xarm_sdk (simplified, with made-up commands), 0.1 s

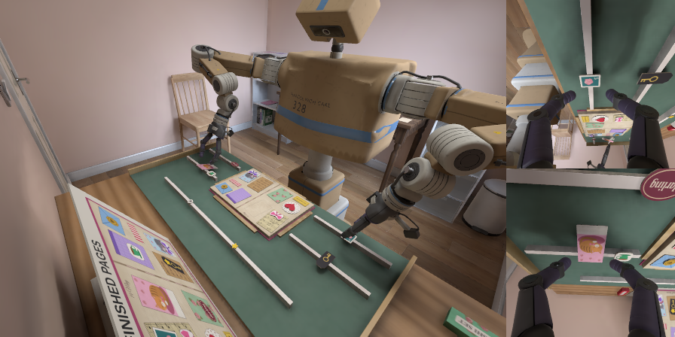R 375 -291 67, 49 -1 -87, 1 100 0, 60, tips 0 -39 146, 0 38 147. L 291 297 65, -1 -42 -91, 100 -2 0, 46, tips 0 32 146, 0 -31 147. Base. Camera 798 448 524, -58 -63 -52, -74 67 2
right.set_servo_cartesian([374.9, -291.2, 66.5, -179.9, 29.2, 179.6])
right.set_gripper_position(403)
right.move_thumb(0.0, -38.7, 146.3)
right.move_index(0.0, 37.8, 146.8)
left.set_servo_cartesian([290.9, 297.2, 65.1, -180.0, 24.9, 89.1])
left.set_gripper_position(311)
left.move_thumb(0.0, 31.8, 146.0)
left.move_index(0.0, -30.9, 146.5)
base.move(0.0, 0.0, 0.0)

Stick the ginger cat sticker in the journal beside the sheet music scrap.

right.set_servo_cartesian([374.4, -291.2, 44.0, -179.8, 29.1, 179.6])
right.set_gripper_position(402)
right.move_thumb(0.0, -39.1, 146.2)
right.move_index(0.0, 37.7, 146.9)
left.set_servo_cartesian([290.8, 297.3, 65.1, -180.0, 24.9, 89.1])
left.move_thumb(0.0, 32.0, 146.0)
left.move_index(0.0, -30.4, 146.5)
